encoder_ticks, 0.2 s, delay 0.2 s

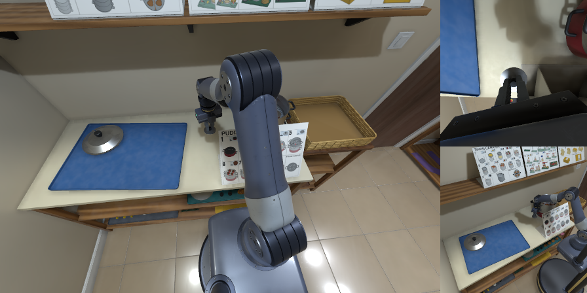R joints -16 44 75 0 61 -3, 552 143 1000, 0 1 -100, 32 -95 -1, 14. Torso joints 577. Base. Head -6 54. Camera 14 147 1593, 58 -6 -81, -10 -99 0
1866,2551,2901,2053,2739,2017,14,577,0,0,2048,1982,2667

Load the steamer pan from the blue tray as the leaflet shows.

1988,2545,2848,2048,2797,1968,0,577,0,0,2048,1983,2667
